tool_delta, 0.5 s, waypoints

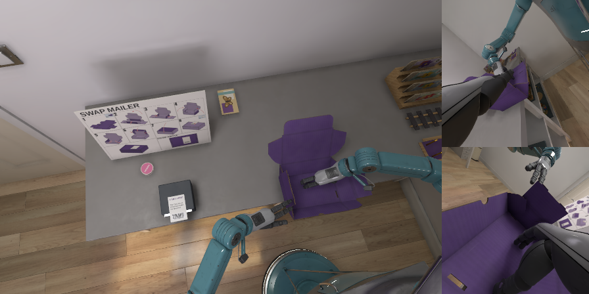R 383 996 233, -1 100 1, -98 -1 -18, 84, tips 16 -3 124, 21 96 126, 4 96 125. L 158 938 90, 21 97 11, -86 23 -45, 30, tips 55 -104 74, 27 -143 97, 4 -154 101. Base. Camera 1812, 0 93 36, 100 0 0

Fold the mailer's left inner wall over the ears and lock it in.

R501497513502501500498t499501500i501500500m500499501 L481548477510499498501t500500500i500500500m501500500 B500500500
